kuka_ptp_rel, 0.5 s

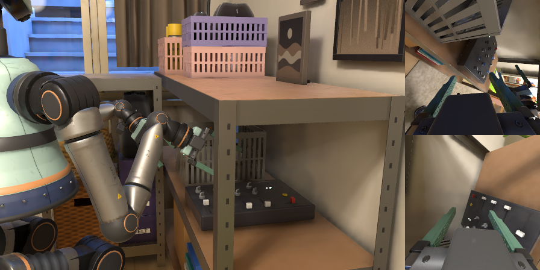R joints 6 15 1 133 -31 -98 112, 422 -422 176, 52 -68 -51, -52 21 -83, 80. L joints 61 10 -66 78 85 -55 57, 478 -152 148, 4 -80 -60, 5 -60 80, 80. Torso joints 19. Camera -472 -894 473, 83 52 -21, 53 -85 0

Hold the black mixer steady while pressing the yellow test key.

END
